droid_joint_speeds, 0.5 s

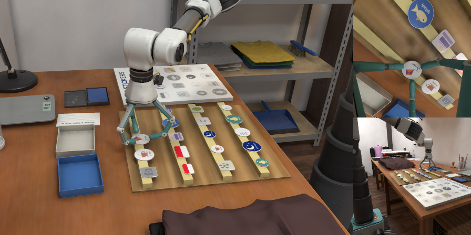R joints 61 20 -81 74 63 -81 -48, 636 -80 6, 0 0 -100, -20 98 0, 47, tips 0 -30 167, 26 15 167, -26 15 167. Torso joints 413. Base. Camera 820 834 636, -26 -83 -50, -96 27 6

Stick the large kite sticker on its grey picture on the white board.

[0.00, -0.01, 0.00, -0.02, 0.00, 0.01, -0.01, 0.84, 0.000, 0.026, -0.012, -0.029, -0.019, -0.012, 0.030, -0.017, -0.013, 0.000, 0.000, 0.000, 0.000]
